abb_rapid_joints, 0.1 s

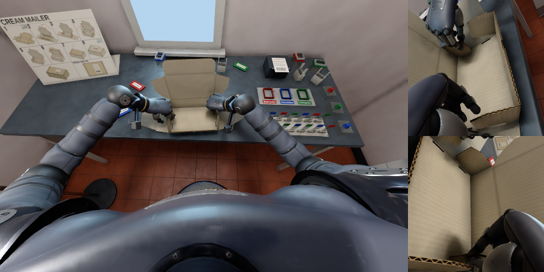R joints 15 28 -33 109 31 -57 -28, 517 -104 805, 38 -9 -92, 48 87 11, 0, tips 15 42 123, 16 53 125, 6 45 62, -10 43 56, -22 42 51. L joints 31 40 -42 107 67 -68 -35, 471 122 830, 7 2 -100, -25 97 0, 17, tips 15 -24 125, 15 -69 126, 6 -43 75, -10 -40 66, -22 -39 60. Torso joints 696. Base. Camera 109 -6 1385, 42 -5 -90, -12 -99 0
T_ROB_R: MoveAbsJ [15.4,28.0,-33.4,109.4,31.1,-56.7,-27.8], vmax, fine, tool0;
T_ROB_R: g_MoveTo 0.0;
T_ROB_R: Set_thumb [14.6,42.4,123.2];
T_ROB_R: Set_index [16.5,53.5,124.5];
T_ROB_R: Set_middle [6.4,45.4,62.3];
T_ROB_R: Set_ring [-10.1,43.1,55.9];
T_ROB_R: Set_little [-21.9,41.6,51.0];
T_ROB_L: MoveAbsJ [30.5,39.7,-42.4,106.9,66.5,-68.0,-34.8], vmax, fine, tool0;
T_ROB_L: g_MoveTo 16.8;
T_ROB_L: Set_thumb [15.3,-24.2,124.6];
T_ROB_L: Set_index [15.3,-69.0,125.9];
T_ROB_L: Set_middle [6.2,-43.1,74.7];
T_ROB_L: Set_ring [-9.8,-40.2,65.7];
T_ROB_L: Set_little [-21.6,-39.1,59.6];
Set_torso [695.6];
Set_base [0.0,0.0,0.0];

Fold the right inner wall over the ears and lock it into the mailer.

T_ROB_R: MoveAbsJ [15.5,27.9,-33.5,108.2,31.3,-56.4,-28.1], vmax, fine, tool0;
T_ROB_R: Set_thumb [30.0,70.5,108.2];
T_ROB_R: Set_index [22.1,28.1,111.4];
T_ROB_R: Set_middle [6.4,45.4,62.2];
T_ROB_R: Set_ring [-10.2,43.4,55.7];
T_ROB_R: Set_little [-21.3,41.2,51.3];
T_ROB_L: MoveAbsJ [29.5,39.0,-43.0,105.1,65.7,-66.4,-36.1], vmax, fine, tool0;
T_ROB_L: g_MoveTo 16.7;
T_ROB_L: Set_thumb [15.4,-24.1,124.6];
T_ROB_L: Set_index [15.2,-69.4,125.9];
T_ROB_L: Set_middle [6.1,-43.1,74.8];
T_ROB_L: Set_little [-21.5,-39.1,59.7];
